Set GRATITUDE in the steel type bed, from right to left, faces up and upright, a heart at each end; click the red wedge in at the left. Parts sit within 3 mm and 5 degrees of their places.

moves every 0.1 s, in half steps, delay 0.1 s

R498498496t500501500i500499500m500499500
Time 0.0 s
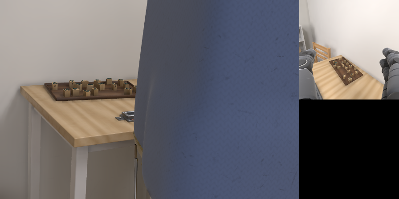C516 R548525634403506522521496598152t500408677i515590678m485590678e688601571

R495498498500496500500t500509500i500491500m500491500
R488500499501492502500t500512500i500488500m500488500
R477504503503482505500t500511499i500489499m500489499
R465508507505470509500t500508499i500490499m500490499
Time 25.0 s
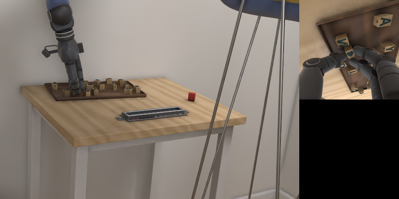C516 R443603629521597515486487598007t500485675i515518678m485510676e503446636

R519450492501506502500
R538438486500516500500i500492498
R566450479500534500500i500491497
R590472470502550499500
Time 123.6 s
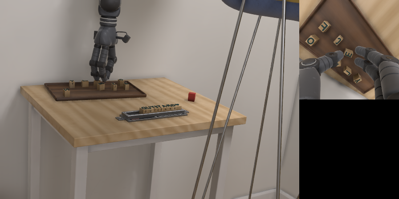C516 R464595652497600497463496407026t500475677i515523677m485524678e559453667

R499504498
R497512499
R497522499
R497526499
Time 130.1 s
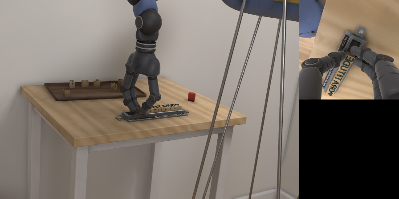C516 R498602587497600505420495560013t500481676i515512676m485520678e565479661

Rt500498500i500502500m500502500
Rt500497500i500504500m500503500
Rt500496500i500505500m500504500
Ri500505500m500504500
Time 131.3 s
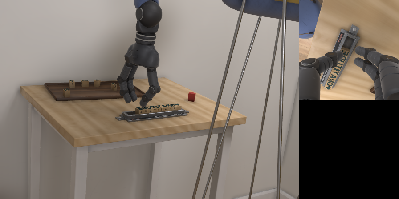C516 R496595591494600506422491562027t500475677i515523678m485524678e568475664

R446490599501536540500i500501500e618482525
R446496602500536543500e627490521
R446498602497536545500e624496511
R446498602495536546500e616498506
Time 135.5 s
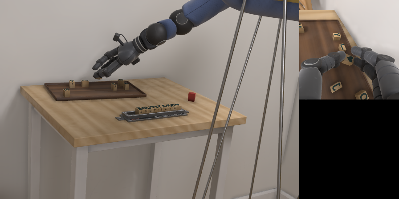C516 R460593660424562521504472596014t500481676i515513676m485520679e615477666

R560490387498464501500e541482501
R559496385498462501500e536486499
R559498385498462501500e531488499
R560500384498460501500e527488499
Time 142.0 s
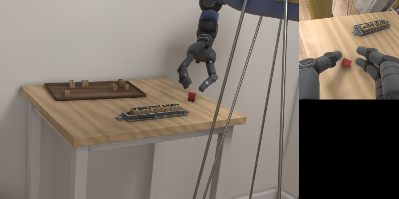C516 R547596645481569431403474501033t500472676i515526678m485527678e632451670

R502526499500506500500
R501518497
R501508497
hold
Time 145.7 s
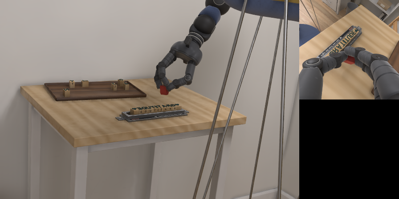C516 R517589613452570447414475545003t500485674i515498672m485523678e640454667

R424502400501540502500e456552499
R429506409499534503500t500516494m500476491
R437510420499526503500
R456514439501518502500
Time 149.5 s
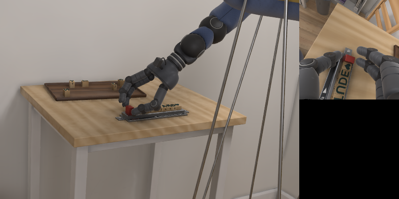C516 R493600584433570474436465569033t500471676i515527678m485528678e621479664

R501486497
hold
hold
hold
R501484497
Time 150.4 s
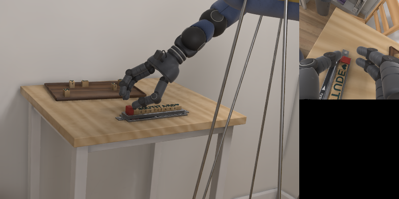C516 R492594585433570474436465569033t500471676i515527678m485528678e623475665

R485500524
R493506513
R498508501
R502508495e494502501
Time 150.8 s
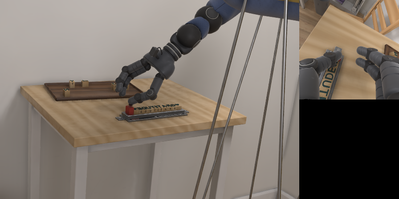C516 R489594591434570474436465569033t500471676i515527678m485528678e623474665

R502512492
R502516495t500498501
R500518496t500495502
R499518498t500492503
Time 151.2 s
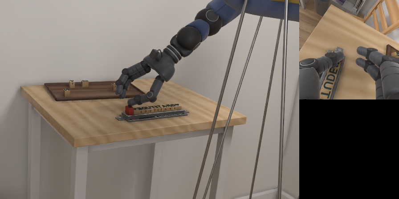C516 R489595589433570473436465569028t500477674i515527678m485528678e622475665

Rt500489504
Rt500487505
Rt500485505
Rt500484506
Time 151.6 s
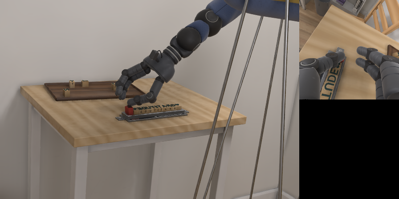C516 R489596589434569472436466569026t500479673i515527678m485528678e621475665

R500518500t500483506
R502522499t500481506
Rt500480506
R500522500t500478506
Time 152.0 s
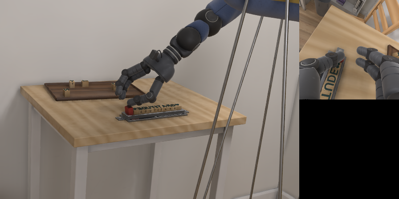C516 R489596589434569472436466569027t500478674i515527678m485528678e621475665

Rt500477506
Rt500476506
R502524499t500475506
R501528497t500473506
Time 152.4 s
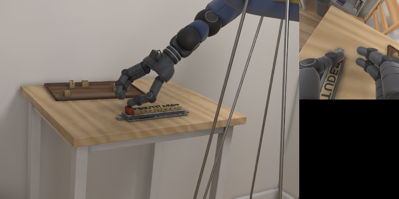C516 R489596589434569472436466569028t500477674i515527678m485528678e621475665

R501530497t500472506
R501530497t500471507
Rt500470507
hold
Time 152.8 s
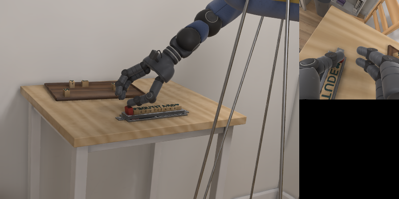C516 R489596589433569472436467569028t500477674i515527678m485528678e621476665

Rt500469507
R502528499t500483506
R503516501i500499500m500498500
R504504503504500500500
R506490494499500498500t500481505m500499500
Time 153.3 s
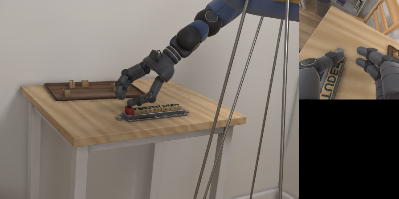C516 R489596589434569472436467569028t500477675i515527678m485527678e621475665

R514486484494500497500t500482504
R515502474493500495500
R514520472491500496500t500505499e489508497
R508532480t500512497
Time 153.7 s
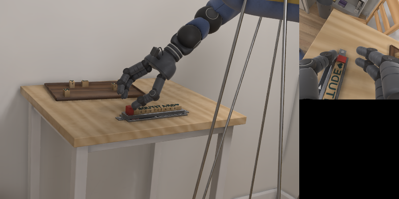C516 R491594587435570469435472571045t500459680i515526678m485526678e622474666

R501530493497500499500t500513497
R501518497
hold
hold
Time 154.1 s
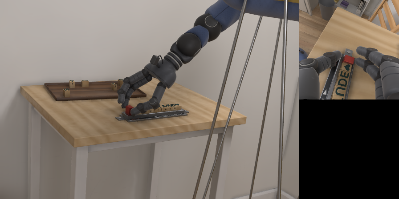C516 R492600584436569466435475572033t500471677i515526678m485526678e620477665

hold
R501500497
hold
R501502497
hold
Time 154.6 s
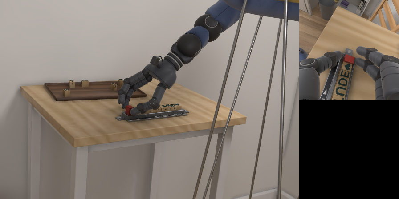C516 R492601584436569467435475572032t500472677i515526678m485526678e620477665

R501500497
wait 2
Rt500509500i500493501m500492500
Rt500502499i500500501m500499500
Rt500505498i500497499m500497499
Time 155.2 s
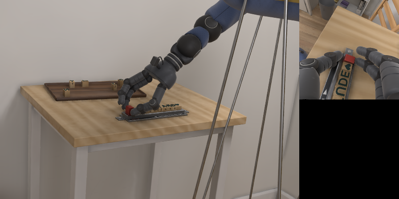C516 R492601584436569467435475572029t500474677i515525678m485525678e620478665

Rt500505500i500494500m500495500
Rt500503501i500495500m500496500
Rt500503501i500496500m500496500
Rt500501500i500499500m500499500
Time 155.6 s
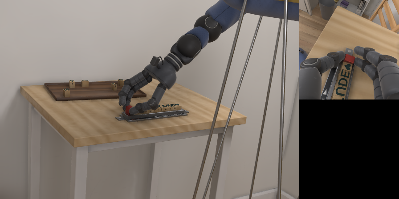C516 R492601584436569467435475572018t500479677i515520678m485521678e620478665

Rt500503498i500498499m500497499
Rt500506497i500496498m500495498
Rt500507497i500495498m500493498
hold
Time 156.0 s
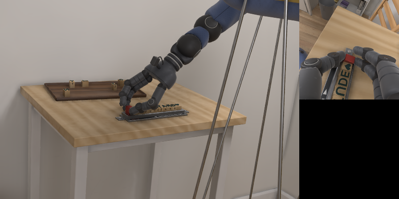C516 R492601585436569467435475572016t500481676i515517677m485521678e620478665

R501496497m500493498
hold
R501496497m500492498
R501496497t500505499i500499500m500492497
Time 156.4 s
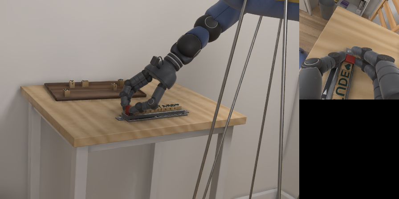C516 R492601584436569467435475572013t500482675i515514676m485521678e620478665

hold
hold
hold
hold
hold
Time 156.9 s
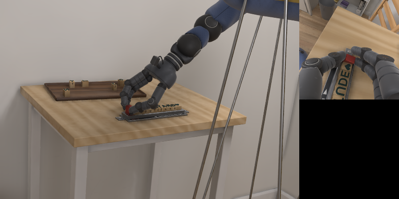C516 R492601584436569467435475572013t500482676i515513676m485521678e620477665

R501496497
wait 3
R499496498
hold
R501496497
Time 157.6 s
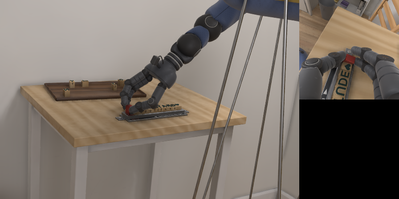C516 R492600584436569467435475572013t500482676i515513676m485521678e620477665

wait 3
R501496497
R501494497
hold
hold
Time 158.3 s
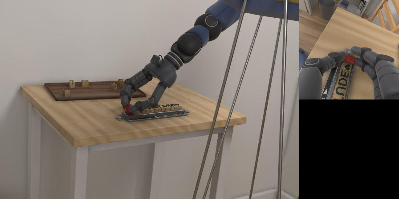C516 R492600584436569467435475572013t500482676i515513676m485521678e620477665

hold
Rt500511496i500495499m500487496
Rt500519492i500489496m500481493
R501494497t500520491i500489495m500479492
R501486497t500520491i500491496m500477491
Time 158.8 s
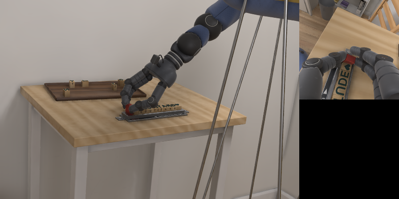C516 R492600584436569467435475572009t500483676i515509675m485521678e620477665

R500478500t500518492m500476491
R501476497i500498500m500475491
R501476497
R501478497
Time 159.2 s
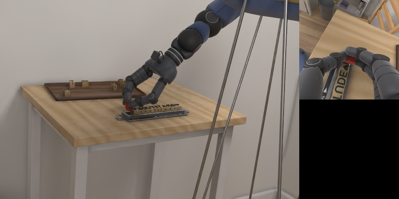C516 R492596584436569467435475572004t500486675i515501671m485523679e622475665

R499482498
Rm500474490
hold
R501498497
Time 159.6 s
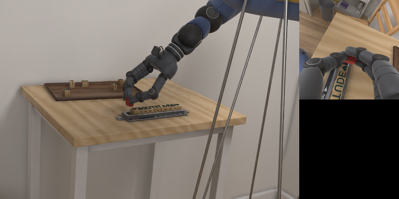C516 R492593585436570467435475572004t500486675i515501672m485523679e622474666

hold
R503500496503500501500
R503504494505500502500
R504510491508502502500
R506518490514504506500t500516493m500473489
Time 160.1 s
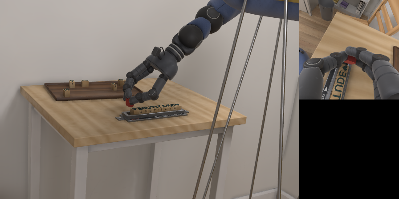C516 R492594584436570468435473571004t500486675i515501672m485523679e623474665

R506522490515504508500
R503520494509502504500e495514496
R501518497
R499514498
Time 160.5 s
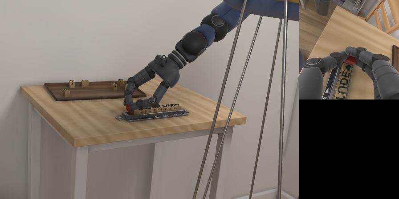C516 R493598583433570475437465570004t500486675i515501672m485523679e622479664

R501510497
hold
hold
hold
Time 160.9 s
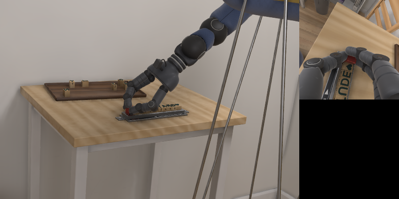C516 R493601583433570475437465570004t500486675i515501672m485523679e621480664

Rt500508497m500486495
Rt500500499m500499500
Rt500499500i500502500m500501500
Rt500497500i500503500m500502500
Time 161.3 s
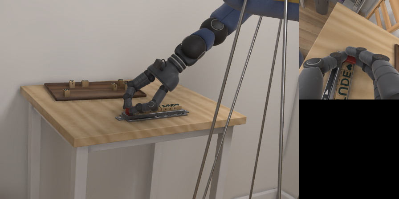C516 R493601583433570475437465570005t500485675i515501672m485524679e621480664

Rt500497500i500505501m500503500
Rt500491500i500515503m500506499
Rt500489501i500519505m500507499
Ri500518504m500502499
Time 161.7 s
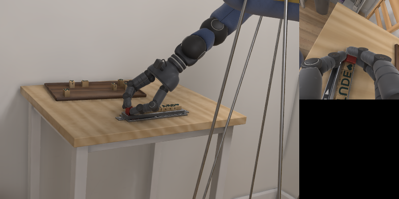C516 R493601583433570475437465570014t500481675i515506673m485528679e621480664

Ri500513503m500498499
hold
Rt500499500i500504501m500497500
Ri500502501
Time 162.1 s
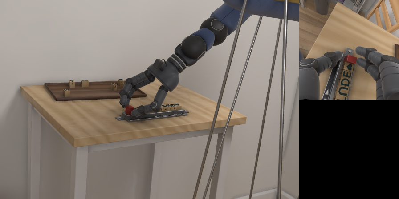C516 R493601583433570475437465570033t500472676i515525677m485529678e621480664

R500496500m500499500
R498496501i500501500
R498492501i500501500
R499486498
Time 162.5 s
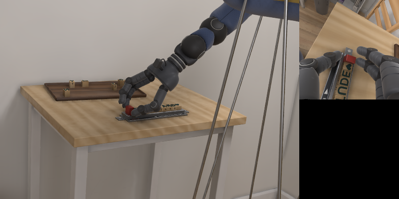C516 R493601584433570475437465570033t500471676i515527678m485528678e621480664

R501486497
hold
R501496497
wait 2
R501488497
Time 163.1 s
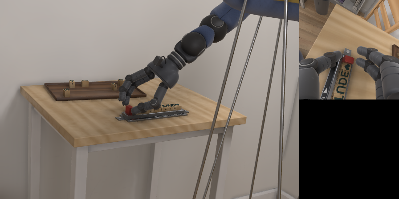C516 R493599584433570475437465570034t500471676i515527678m485528678e622479664

R501478497
R499472503
R496472509
R490478519
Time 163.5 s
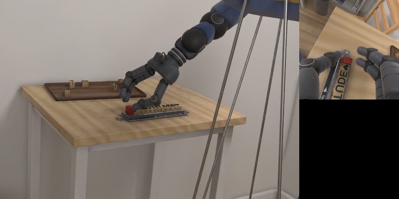C516 R492595584433570475437465570034t500471676i515527678m485528678e623477664

R485490526
R485500524
R490504515
R497506506
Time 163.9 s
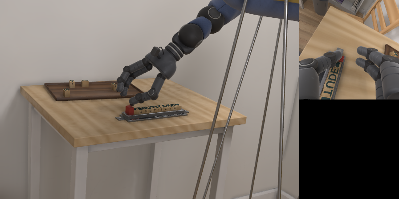C516 R490593589433570475437465570034t500471676i515527678m485528678e623474665

R500506500e494498501
R502508495
R502512495
R502518495t500497501
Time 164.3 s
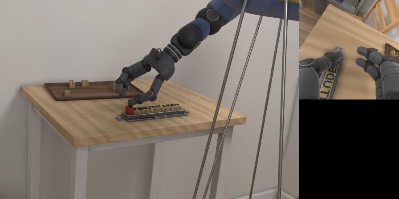C516 R489595590433570475437465570032t500473676i515527678m485528678e622474666

R500520496
R499518498t500492503
Rt500489505
Rt500487505
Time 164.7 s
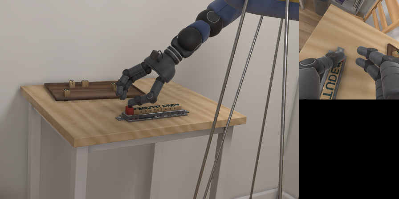C516 R490596589433570474437466570027t500478673i515527678m485528678e622475665

Rt500486506
Rt500490504
R496504502t500497502i500497499m500497499
R498492501503500501500t500494503i500499500m500499500
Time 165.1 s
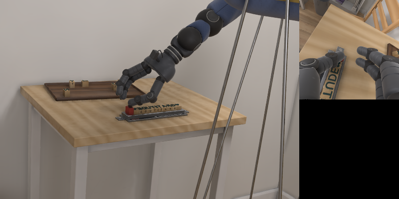C516 R490596589433570474437466570027t500478674i515527678m485528678e622475665

R503486489497500499500t500494503i500499500m500499500
R512486476492498498500t500494502
R514504472489498497500t500499500
R512524476491498496500
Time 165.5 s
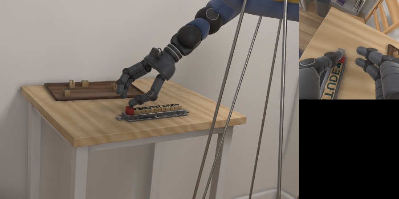C516 R491594587435570471436469571032t500472677i515526678m485526678e622474666

R506532486494498497500
R503528496t500501500e488508499
R502514499e493502499
R499504498500500500500
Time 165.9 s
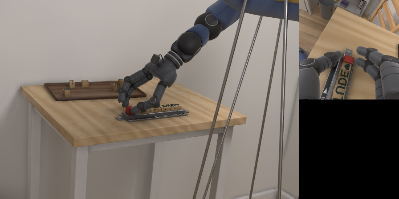C516 R492600584436570467435474571032t500472677i515526678m485526678e620477665

hold
hold
Rt500505500i500496500m500496500
Rt500511500i500489500m500489500
